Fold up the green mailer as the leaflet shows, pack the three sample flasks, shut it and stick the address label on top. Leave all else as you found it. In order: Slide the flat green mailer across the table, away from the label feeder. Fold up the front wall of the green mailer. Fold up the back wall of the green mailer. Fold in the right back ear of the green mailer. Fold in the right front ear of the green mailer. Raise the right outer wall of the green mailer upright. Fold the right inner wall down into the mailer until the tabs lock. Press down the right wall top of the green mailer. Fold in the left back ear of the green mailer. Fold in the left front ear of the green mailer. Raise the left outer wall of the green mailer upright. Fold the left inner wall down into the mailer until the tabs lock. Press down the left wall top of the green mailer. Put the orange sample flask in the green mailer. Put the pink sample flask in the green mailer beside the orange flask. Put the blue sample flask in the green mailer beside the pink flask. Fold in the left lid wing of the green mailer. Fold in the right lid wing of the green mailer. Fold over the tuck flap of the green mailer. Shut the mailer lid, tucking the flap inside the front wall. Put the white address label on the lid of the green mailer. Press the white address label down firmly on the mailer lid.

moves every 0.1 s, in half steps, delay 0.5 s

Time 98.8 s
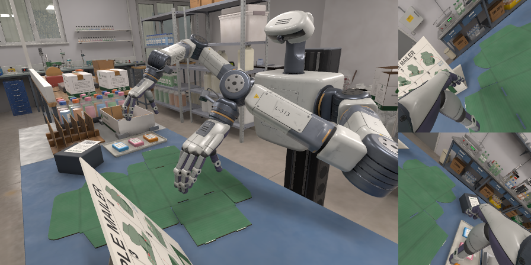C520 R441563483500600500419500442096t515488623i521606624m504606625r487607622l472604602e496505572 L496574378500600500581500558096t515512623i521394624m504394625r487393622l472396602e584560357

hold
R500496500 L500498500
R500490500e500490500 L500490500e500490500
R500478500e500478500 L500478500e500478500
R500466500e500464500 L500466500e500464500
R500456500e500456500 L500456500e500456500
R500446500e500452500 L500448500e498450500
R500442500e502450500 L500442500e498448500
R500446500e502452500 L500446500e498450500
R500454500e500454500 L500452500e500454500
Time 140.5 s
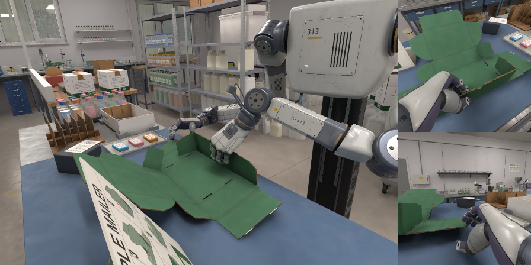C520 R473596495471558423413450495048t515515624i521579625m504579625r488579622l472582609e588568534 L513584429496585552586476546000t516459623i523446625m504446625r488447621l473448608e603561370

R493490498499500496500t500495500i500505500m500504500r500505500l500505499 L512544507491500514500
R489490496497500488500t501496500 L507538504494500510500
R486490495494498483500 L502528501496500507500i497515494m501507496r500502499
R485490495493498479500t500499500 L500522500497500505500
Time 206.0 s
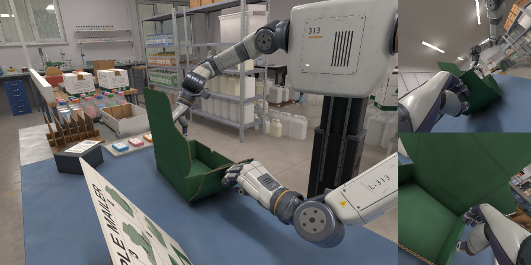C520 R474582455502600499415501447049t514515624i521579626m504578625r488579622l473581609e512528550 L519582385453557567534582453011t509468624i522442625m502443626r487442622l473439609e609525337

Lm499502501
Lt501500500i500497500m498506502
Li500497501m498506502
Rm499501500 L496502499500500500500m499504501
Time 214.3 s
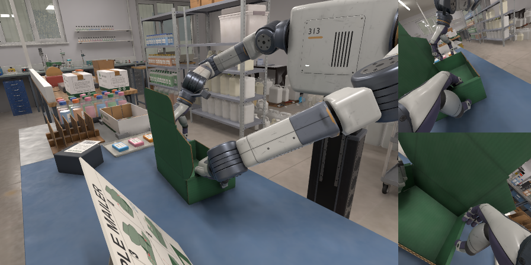C520 R474582455502600499415501447048t515515624i521579626m504578625r488579622l473581609e512528550 L510597406516593534548523415017t516465622i521434626m504433625r487432621l473433609e582522358

hold
L496502499494498501500t501487495i499510497m500504498l500501500
L496502499487498505500t500499500i500501500m500501500r500501500l500501500
L496504501481498507500t500502500i500498500m500498500r500498500l500498500
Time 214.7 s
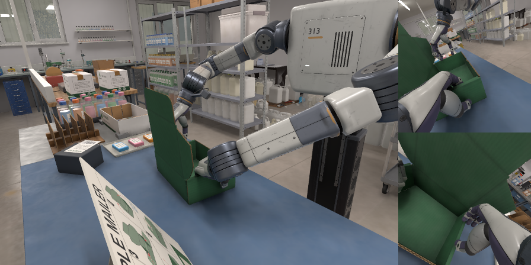C520 R474582455502600499415501447048t515515624i521579626m504578625r488579622l473581609e512528550 L510597406516593534548523415017t516465622i521434625m504433625r487432621l473433609e582522358

Rt499500501 L496508501479498505500t500502500i500497500m500497500r500497500l500497500
L496512501478498503500m500498500
L497512503478498501500t499501502i500501500r500504501l500504500
L495512505475498500500i500501500r500504501
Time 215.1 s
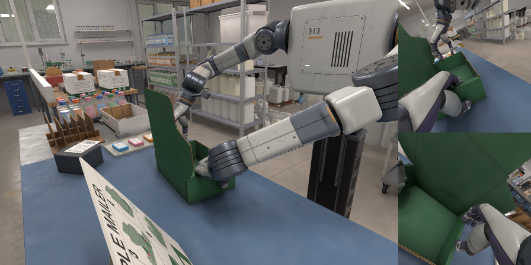C520 R475582455502600499415501447048t515515624i521579626m504578625r488579622l473581609e512528550 L510597406515593532548521415017t516465623i521434625m504433625r487432621l473433609e582522357

L495512503473498500500t499500501r500499500e484468510
L496512501484500502500t500496500l500498500
L499508496499500504500
L501504494516500508500t500496499i500504499m500501500l499500500
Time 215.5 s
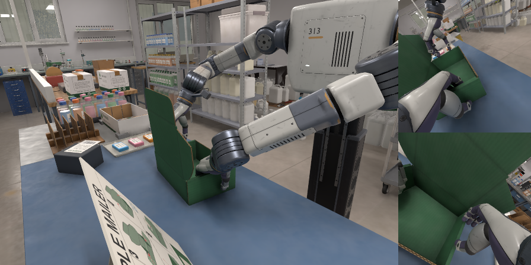C520 R475582455502600499415501447048t515516625i521579626m504578625r488579622l473581609e512528550 L510598406512597519549511413023t516468623i521430626m504429625r487429621l473430609e581516356

L500504492526500512500t501486495i499512497m500505499r500501500l499500500
Rt498499500 L502504489532500513500t502476490i499518495m500509497r500503500l500501500
L501502487532500513500t503474488i499520494m500510497l501502500
L500500490525500510500m500510497r501504499
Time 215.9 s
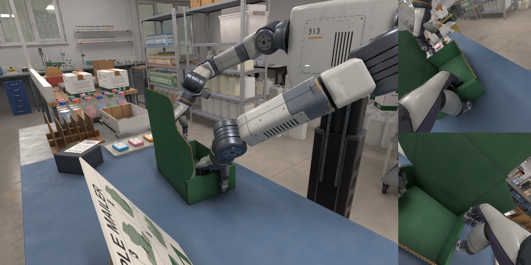C520 R475582455502600499415501447047t516516625i521579626m504578625r488579622l473581609e512528550 L510599406510599506549500413023t515467625i521430626m504429625r487429621l473433609e579511357

Lt502478490r501504499l500503500
L495500495507498502500
Lr500502500l500503500
hold
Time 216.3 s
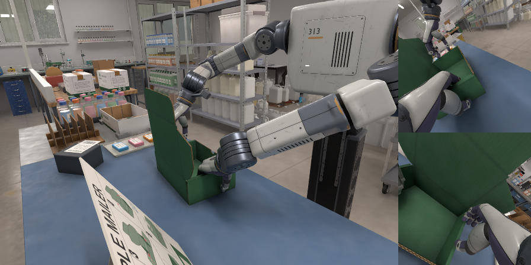C520 R475582455502600499415501447048t515515624i521579626m504578625r488579622l473581609e512528550 L510599406502597522548518414016t515462623i521431626m504431625r487430621l472431609e585518352

hold
L491498498494496491500
L490496500485498481500
L490496502477498475500r500502500l500503500
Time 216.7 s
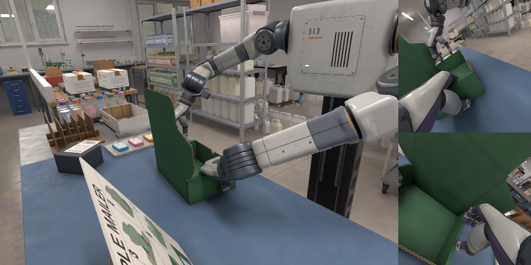C520 R475582455502600499415501447048t516516624i521579626m504578625r488579622l473581609e512528550 L511600406499596529546526415012t516461623i521434625m504434625r488433621l472432609e589524351

L489500507476498475500
L488502509474498477500e461464536
L488502509477498481500i499515495r500503499l500503500e467478535
Rm501501500 L488502511t503477490l500501500e481494523
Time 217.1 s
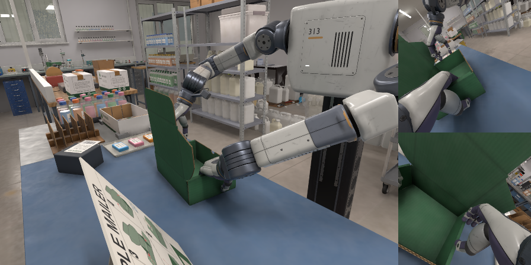C520 R475582455502600499415501447048t515516624i521579626m504578625r488579622l473581609e512528550 L511599405503597525547521414012t516461622i521434625m504434625r488434621l473433609e588523351

L490502511500500500500e502514501
L494502508513500513500t503475489i500512497m500503500r500501500l500501500e525534477
Rt499499501 L497502505522500524500t503474488i500510497m500501500e546544460
R499528504499500502500 L497500503525500529500r500501500
